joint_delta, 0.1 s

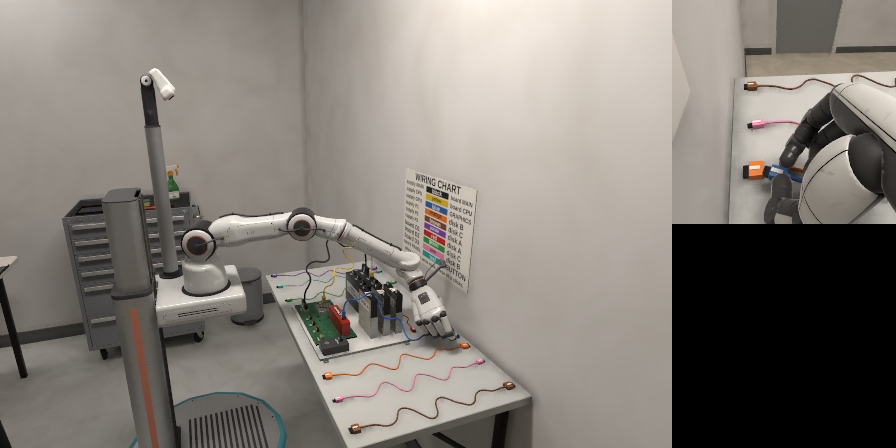R joints 17 75 43 -77 64 126, 830 -419 31, 45 -29 -85, -45 -89 6, 0, tips 24 50 155, 26 81 157, 9 62 95, -14 58 85, -30 58 76. Torso joints 535. Base. Camera 36 -1452 814, 33 90 -29, 94 -34 -1

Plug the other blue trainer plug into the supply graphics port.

R507422586524498505499t501507497i501493497m500500496r500501496l500501497 B500500500
